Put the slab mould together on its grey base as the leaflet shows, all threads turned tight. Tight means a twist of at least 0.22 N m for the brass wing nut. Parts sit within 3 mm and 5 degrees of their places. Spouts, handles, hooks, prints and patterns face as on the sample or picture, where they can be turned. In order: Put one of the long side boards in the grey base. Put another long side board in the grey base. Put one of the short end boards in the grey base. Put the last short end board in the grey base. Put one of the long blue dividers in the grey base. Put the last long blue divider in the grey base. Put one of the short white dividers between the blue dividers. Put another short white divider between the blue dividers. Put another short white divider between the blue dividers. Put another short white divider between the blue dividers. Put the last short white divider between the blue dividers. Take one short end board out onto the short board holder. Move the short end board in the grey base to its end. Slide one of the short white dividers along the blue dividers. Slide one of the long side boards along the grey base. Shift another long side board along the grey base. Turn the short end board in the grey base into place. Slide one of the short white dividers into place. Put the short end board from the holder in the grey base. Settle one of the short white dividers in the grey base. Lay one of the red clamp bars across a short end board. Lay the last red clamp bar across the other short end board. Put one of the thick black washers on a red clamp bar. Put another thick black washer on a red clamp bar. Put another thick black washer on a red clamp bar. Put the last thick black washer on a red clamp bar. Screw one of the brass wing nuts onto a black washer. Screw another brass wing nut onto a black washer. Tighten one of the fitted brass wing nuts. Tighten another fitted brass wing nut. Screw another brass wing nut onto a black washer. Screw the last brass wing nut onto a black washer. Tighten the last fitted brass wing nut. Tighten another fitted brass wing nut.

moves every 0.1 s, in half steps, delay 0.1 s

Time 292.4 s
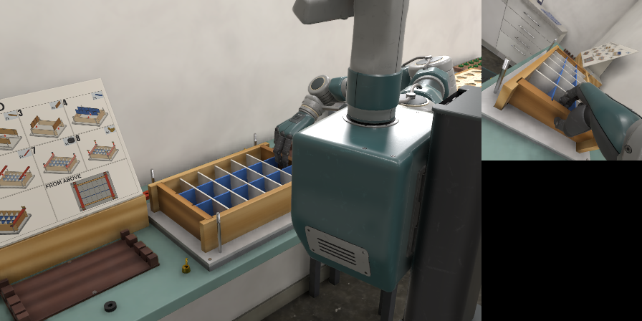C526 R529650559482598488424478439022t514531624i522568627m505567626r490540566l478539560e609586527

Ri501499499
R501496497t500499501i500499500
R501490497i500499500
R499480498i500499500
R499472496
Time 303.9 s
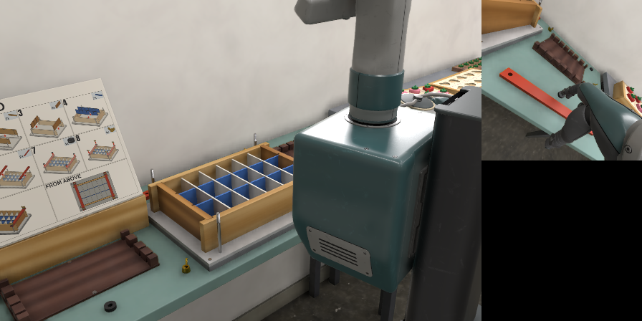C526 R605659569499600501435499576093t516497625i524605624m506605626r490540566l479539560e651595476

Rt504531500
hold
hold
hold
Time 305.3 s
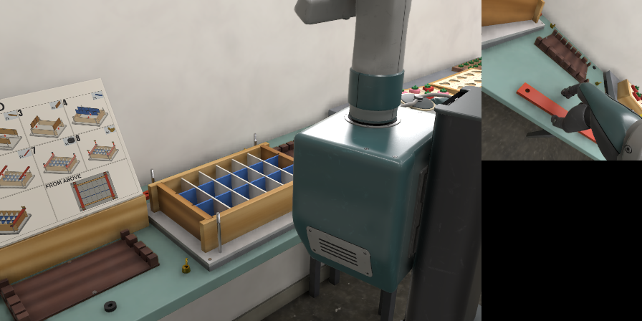C526 R605665569499600501435499576057t521534625i524605624m506605626r490540567l479539560e650596477

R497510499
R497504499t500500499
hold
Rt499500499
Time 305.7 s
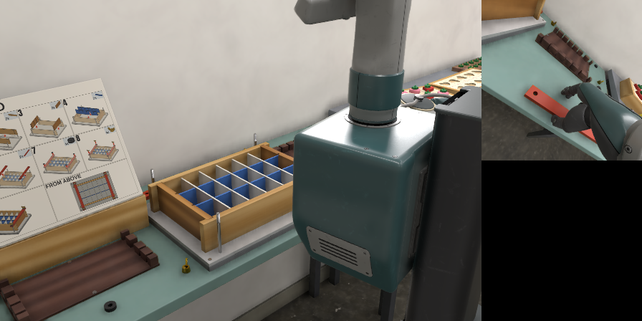C526 R605668569499600501435499576057t521533625i524605624m506605626r490540566l479539560e650596478

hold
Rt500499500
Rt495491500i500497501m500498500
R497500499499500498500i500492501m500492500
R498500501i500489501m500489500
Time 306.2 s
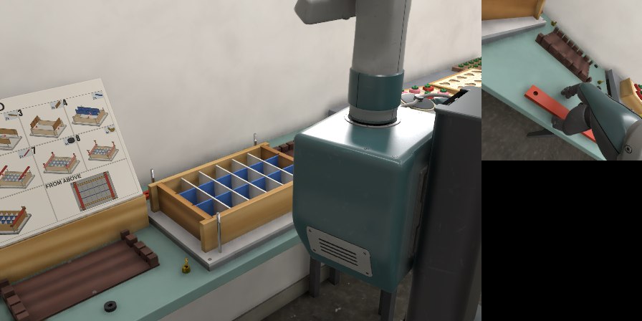C526 R605668569500600501435499576060t518529624i524604625m506604626r490540567l479539560e650596478

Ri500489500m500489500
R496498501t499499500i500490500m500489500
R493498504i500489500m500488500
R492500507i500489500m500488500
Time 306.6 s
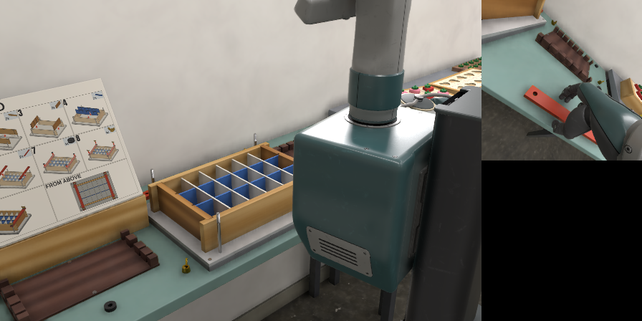C526 R605668570500600501435499576050t515525624i524589626m506590626r490540567l479539560e650596479

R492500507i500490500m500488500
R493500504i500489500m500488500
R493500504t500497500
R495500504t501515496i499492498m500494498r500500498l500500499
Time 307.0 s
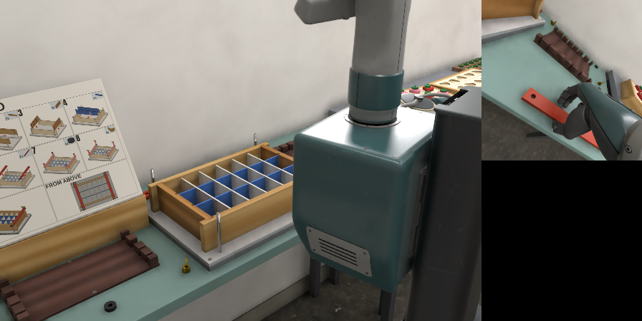C526 R603668572500600501435499576036t515524624i524576626m506574626r490540566l479539560e649596481

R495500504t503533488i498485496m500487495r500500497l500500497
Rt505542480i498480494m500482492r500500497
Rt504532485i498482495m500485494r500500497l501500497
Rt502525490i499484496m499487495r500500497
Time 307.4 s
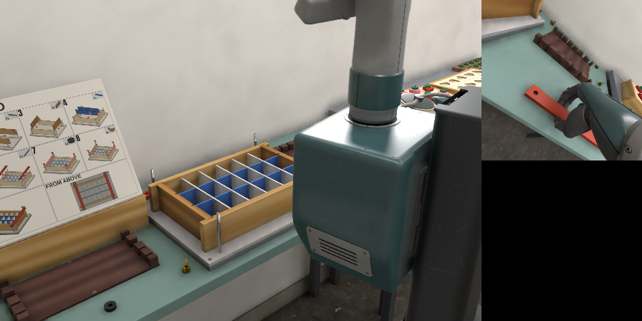C526 R603668572500600501435499576022t516534622i523571625m507571624r490540563l479539557e649596482

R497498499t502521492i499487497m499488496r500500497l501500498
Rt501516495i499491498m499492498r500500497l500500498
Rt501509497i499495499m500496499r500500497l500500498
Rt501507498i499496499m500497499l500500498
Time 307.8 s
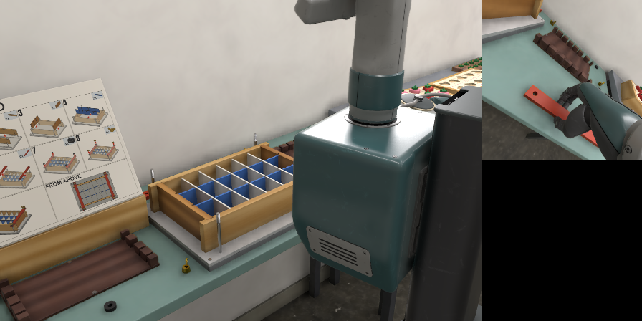C526 R602668572500600501435499576023t515533623i524571625m506570624r491540560l479539554e649595482

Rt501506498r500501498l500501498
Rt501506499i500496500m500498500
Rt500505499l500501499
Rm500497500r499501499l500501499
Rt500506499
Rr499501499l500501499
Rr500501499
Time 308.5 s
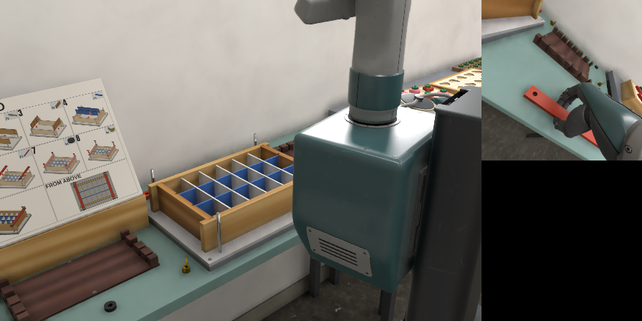C526 R602668572500600501435499576025t515531624i524571625m506571625r490541557l478541551e649595482

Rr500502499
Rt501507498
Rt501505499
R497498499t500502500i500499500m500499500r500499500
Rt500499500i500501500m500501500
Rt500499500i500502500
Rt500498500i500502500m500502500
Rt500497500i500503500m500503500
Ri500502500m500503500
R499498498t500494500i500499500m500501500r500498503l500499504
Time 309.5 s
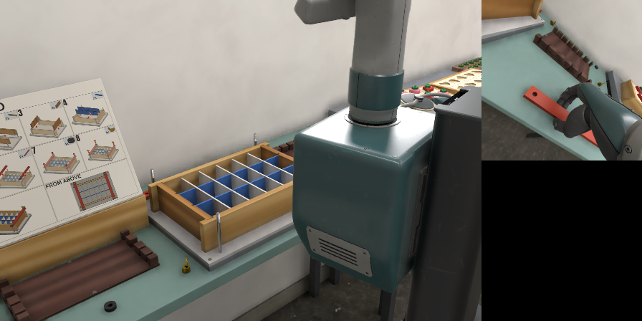C526 R602668573500600501435499576030t515529624i524574625m506573625r490542556l478542551e649595482

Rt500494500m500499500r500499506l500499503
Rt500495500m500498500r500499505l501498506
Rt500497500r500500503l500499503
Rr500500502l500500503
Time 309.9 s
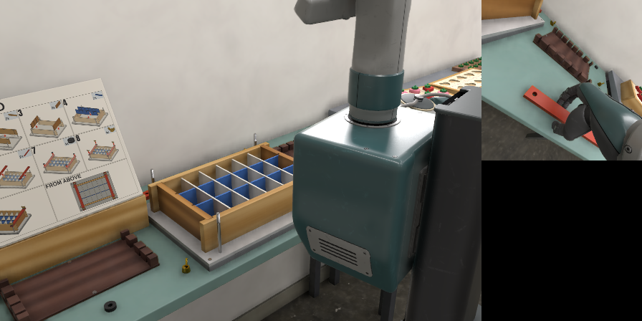C526 R602667572500600501435499576036t515522624i524573625m506573625r490540561l478540555e649595482

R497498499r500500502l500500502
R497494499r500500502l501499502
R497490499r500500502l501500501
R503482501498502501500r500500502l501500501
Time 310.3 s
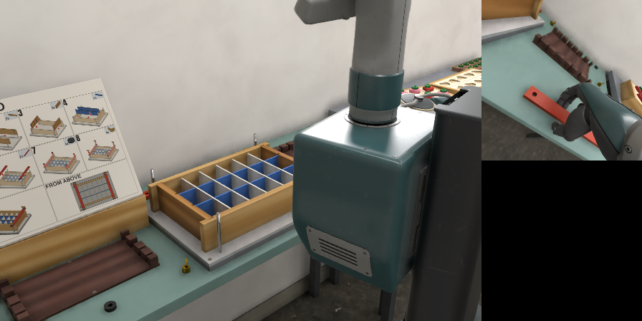C526 R602667573500600501435499576037t515521624i524573625m506573625r490540564l478539558e649595482

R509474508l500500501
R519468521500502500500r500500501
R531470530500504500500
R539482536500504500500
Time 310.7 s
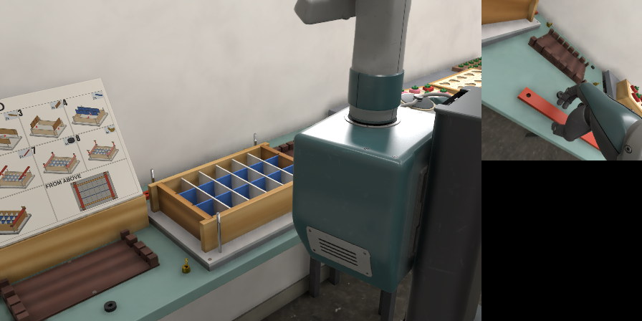C526 R605662575500600500436500577037t515521624i524573625m506573625r490540566l479539559e649595482

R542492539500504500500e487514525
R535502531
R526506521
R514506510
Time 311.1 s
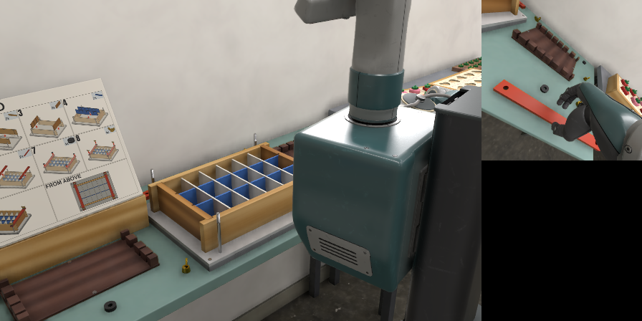C526 R614660583499600500438500579037t515521624i524573625m506573625r490540566l479539559e647596486

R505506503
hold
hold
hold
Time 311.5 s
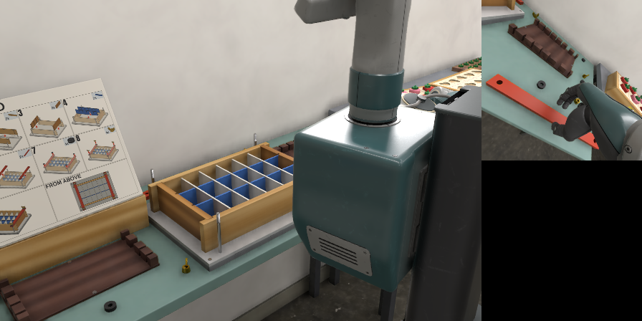C526 R616662584500600500438500579037t515521624i524573625m506573625r490540566l479539559e646597488

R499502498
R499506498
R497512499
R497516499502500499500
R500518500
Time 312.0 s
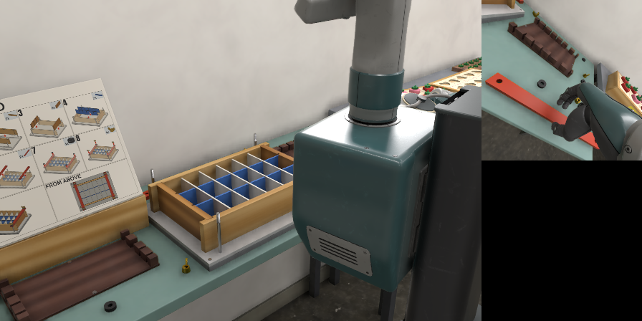C526 R616663585500600500438500579037t515521624i524573625m506573625r490540566l479539559e646597488

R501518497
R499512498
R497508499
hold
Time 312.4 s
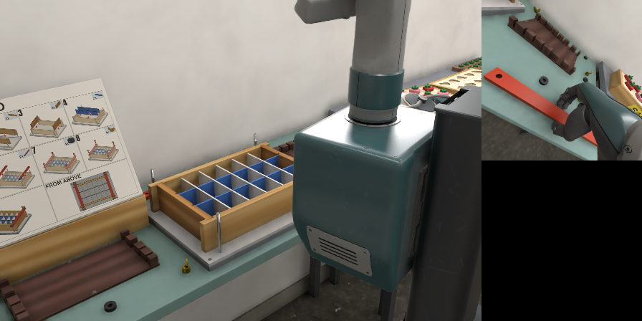C526 R616667585500600501438499579037t515521624i524573625m506573625r490540566l479539559e645598488

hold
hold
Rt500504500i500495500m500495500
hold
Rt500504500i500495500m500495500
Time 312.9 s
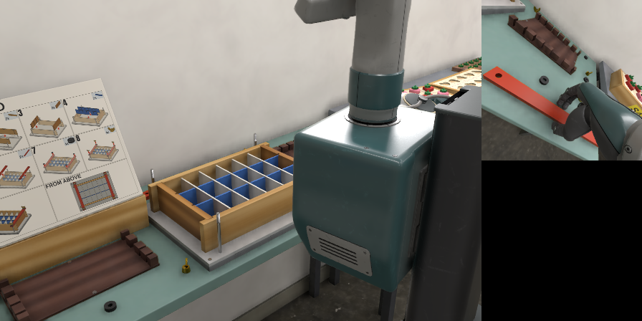C526 R616668585500600501438499579032t515523624i524570625m506570625r490540566l479539559e645598489

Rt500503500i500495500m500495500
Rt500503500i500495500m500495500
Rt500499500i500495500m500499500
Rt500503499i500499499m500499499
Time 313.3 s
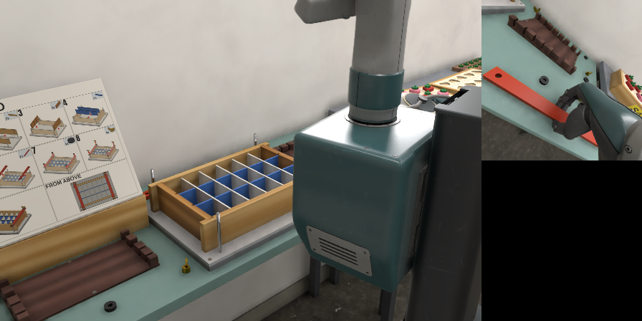C526 R616668585500600501438499579026t515525624i524565626m506565626r490540566l479539559e645598489

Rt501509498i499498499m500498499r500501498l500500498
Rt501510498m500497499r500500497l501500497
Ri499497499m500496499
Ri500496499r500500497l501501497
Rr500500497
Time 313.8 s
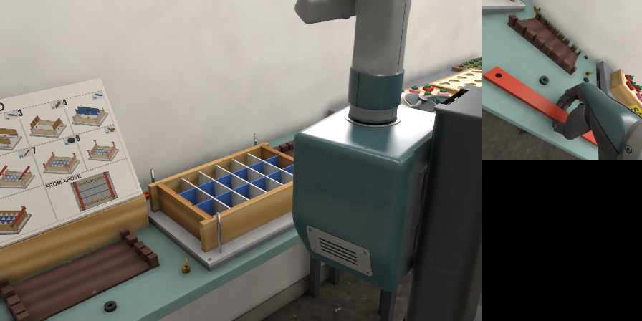C526 R616668585500600501438499579025t515526624i523566625m507566625r490540563l479539557e645598489

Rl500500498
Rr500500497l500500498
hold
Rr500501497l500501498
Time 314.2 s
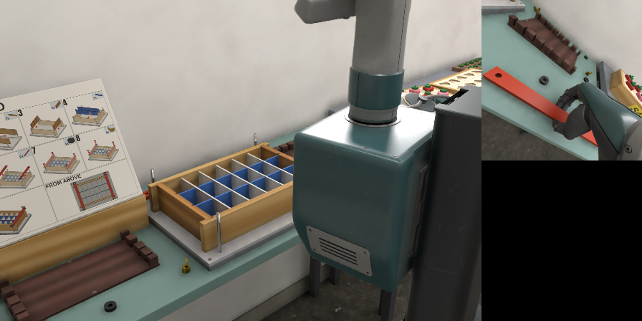C526 R616668585500600501438499579024t515526624i524565625m507565625r490540559l479540554e645598489

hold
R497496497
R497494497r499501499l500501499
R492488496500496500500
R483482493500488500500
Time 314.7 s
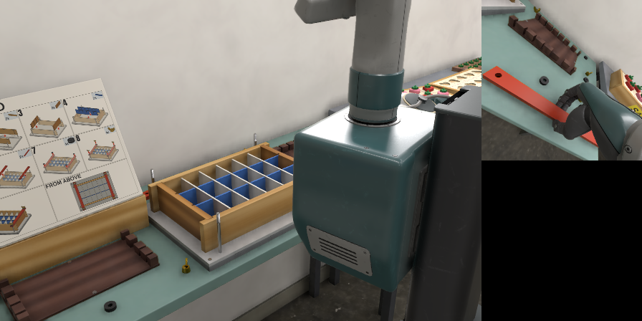C526 R616667585500600501438499579025t515526624i524565625m507565625r490541557l478541552e645598488

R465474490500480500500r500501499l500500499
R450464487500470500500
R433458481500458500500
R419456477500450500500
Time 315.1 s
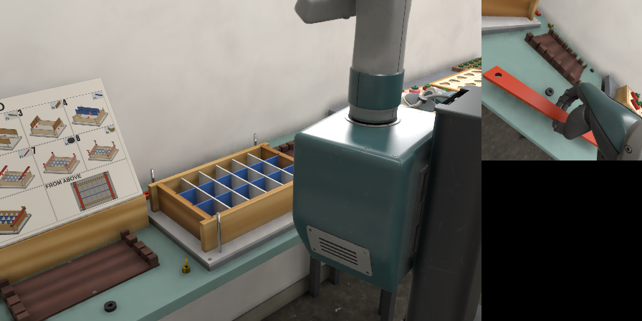C526 R608661582500600501425499566025t515526624i524565625m507565625r490542556l478542551e645598489

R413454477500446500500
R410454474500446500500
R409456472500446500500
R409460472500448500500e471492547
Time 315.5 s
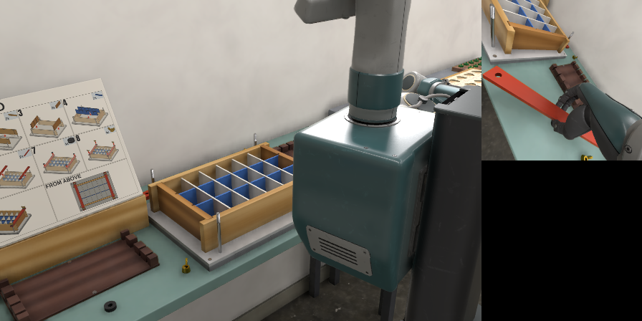C526 R589652577500600501405500531025t515526624i524565625m507565625r490542556l478542551e642596495

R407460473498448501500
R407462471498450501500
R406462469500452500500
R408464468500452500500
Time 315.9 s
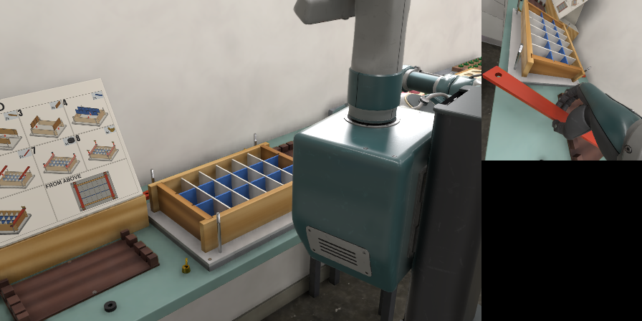C526 R568643572500600501400500493025t515526624i524565625m507565625r490542556l478542551e635593505

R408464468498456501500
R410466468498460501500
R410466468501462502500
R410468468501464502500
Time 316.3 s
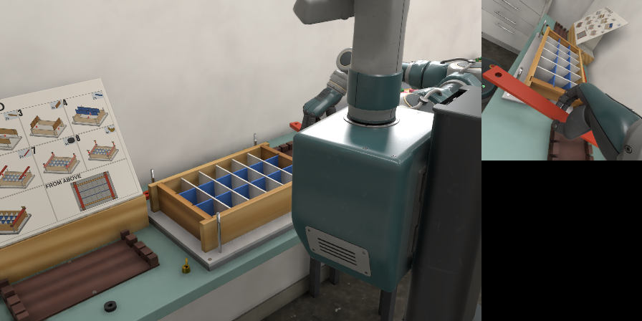C526 R548636565500600501408500460025t515526624i524565625m507565625r490542556l478542551e625586516

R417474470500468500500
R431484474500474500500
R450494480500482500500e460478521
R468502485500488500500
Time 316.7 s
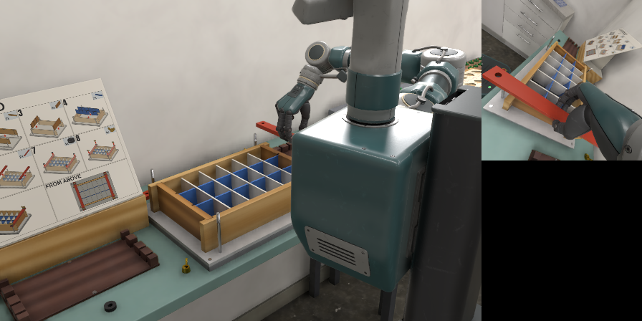C526 R531632559499600501419500441025t515526624i524565625m507565625r490542556l478542551e613581525

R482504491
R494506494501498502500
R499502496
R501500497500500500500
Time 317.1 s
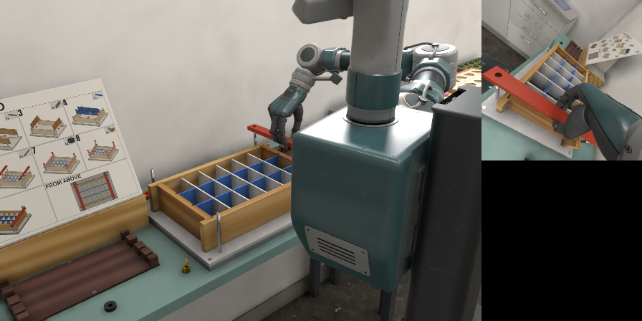C526 R528633558499600501422500438025t515526624i524565625m507565625r490542556l478542551e609578527

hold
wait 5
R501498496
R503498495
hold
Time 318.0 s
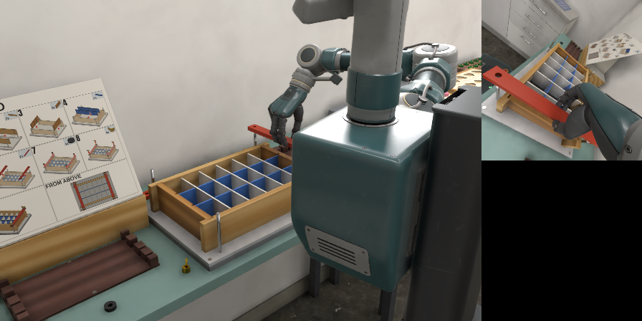C526 R528633558499600501422500438025t515526624i524565625m507565625r490542556l478542551e609579527

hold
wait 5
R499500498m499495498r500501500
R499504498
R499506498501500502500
